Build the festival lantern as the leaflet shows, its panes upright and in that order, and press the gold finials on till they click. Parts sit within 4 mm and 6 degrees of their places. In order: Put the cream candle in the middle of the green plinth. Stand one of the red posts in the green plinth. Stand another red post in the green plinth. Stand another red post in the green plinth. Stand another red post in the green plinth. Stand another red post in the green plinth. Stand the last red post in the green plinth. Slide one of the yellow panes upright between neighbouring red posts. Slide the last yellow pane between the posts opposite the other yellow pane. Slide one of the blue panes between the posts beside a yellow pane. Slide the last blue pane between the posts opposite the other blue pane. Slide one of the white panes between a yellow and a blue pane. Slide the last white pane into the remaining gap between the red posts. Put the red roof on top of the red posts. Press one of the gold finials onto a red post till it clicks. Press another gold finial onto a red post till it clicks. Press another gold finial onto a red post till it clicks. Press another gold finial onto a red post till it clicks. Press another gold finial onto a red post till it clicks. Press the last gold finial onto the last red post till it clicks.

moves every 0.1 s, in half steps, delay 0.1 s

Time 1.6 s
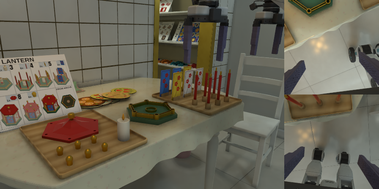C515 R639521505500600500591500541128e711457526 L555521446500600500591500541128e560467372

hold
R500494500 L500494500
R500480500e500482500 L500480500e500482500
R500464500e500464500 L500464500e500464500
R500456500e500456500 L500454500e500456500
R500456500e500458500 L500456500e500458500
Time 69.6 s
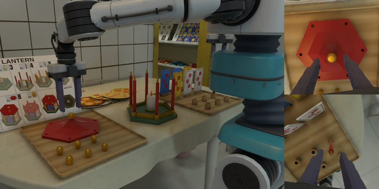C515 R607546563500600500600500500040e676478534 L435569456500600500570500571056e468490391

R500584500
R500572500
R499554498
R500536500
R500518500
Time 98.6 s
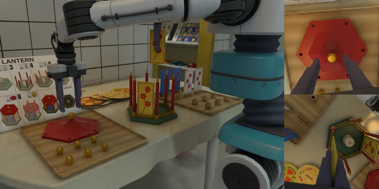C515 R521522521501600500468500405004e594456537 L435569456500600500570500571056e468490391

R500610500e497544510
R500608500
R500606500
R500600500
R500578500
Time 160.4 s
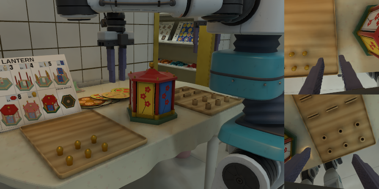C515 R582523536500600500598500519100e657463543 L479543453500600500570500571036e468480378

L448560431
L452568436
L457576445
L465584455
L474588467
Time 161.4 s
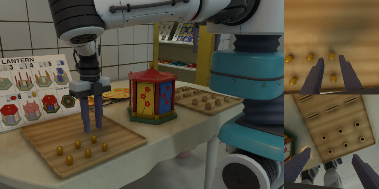C515 R582523536500600500598500519100e657463543 L461579429500600500571500571036e473489359

hold
hold
L500522500
L500542500
L500546500
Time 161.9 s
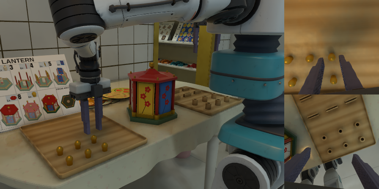C515 R582523536500600500598500519100e657463543 L461581430500600500570500571036e473489359

L500534500
L502518499
L500506500
hold
L500500500500500500464
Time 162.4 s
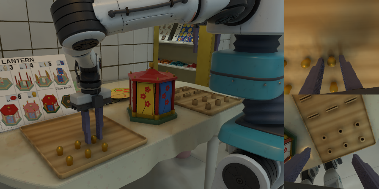C515 R582523536500600500598500519100e657463543 L461589430500600500570500571036e473492361

hold
hold
hold
hold
hold
L500496500
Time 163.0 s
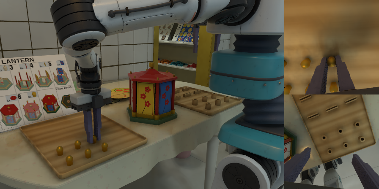C515 R582523536500600500598500519100e657463543 L461589430500600500570500571020e473492361

L500472500
L501446502
L505420507
L512404515
L522402526e493468509
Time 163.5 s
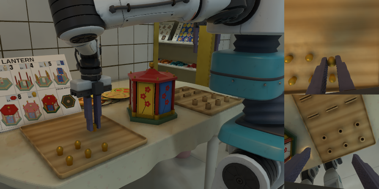C515 R582523536500600500598500519100e657463543 L462575431499600500570500571020e473489359

L532410537e489476523
L541418549e486486539
L547426556e484484550
L553434562
L557440567
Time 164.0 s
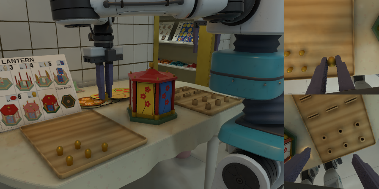C515 R582523536500600500598500519100e656462543 L472551443500600500570500571020e470483366

L559446571
L559450571
L559454572
Re500500500 L563456576e505476592
L563460576
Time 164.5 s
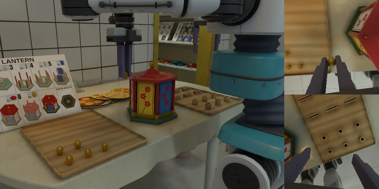C515 R582523536500600500598500519100e656463543 L488537463500600499570500571020e467479389

L563464576
L563466577
L565466577
L566470579
L566472579e548476587
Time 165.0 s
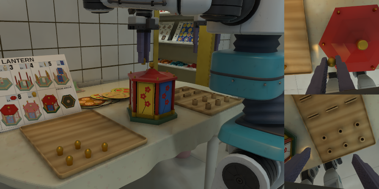C515 R582523536500600500598500519100e656462543 L508526486500600499570501571020e476472421

L566476579e552476581
L566480579e556482576
L566488581e564486575
L566500579
L556516569
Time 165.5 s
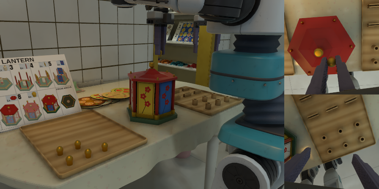C515 R582523536500600500598500519100e656463543 L524522506500600499570501571020e489468439

L543530555
L525540534
L512540515
L504526505
hold
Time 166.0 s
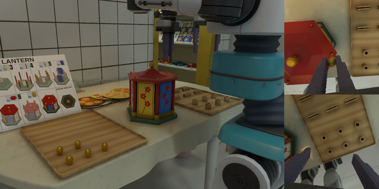C515 R582523536500600500598500519100e656463543 L533530517500600500570500571020e501471450

hold
hold
L498520501
L498538501
L500540500
L500532500
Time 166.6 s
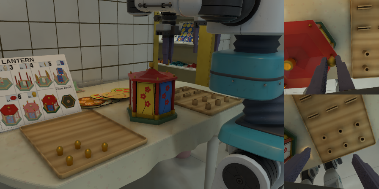C515 R582523536500600500598500519100e657463543 L533535517500600500570500571020e500474450

L499526498
L500522500e497506497
L500520500e500502500
L500518500
L500516500
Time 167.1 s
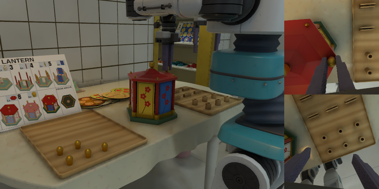C515 R582523536500600500598500519100e657462543 L533542517500600500570500571020e500477449

L500522500
hold
hold
L497510499
L497502499500500500516
